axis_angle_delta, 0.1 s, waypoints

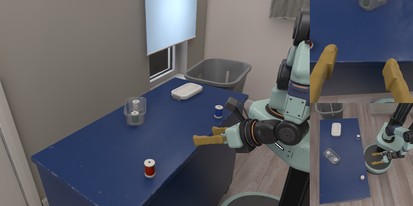R 289 -24 102, 43 -76 -48, -90 -43 -12, 71. Camera 579 486 502, -23 -86 -46, -96 27 -3

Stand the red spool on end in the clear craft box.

position: 1.3 -0.3 0.0; rotation: 0.88 0.45 -0.16 13.0; gripper: 6.0
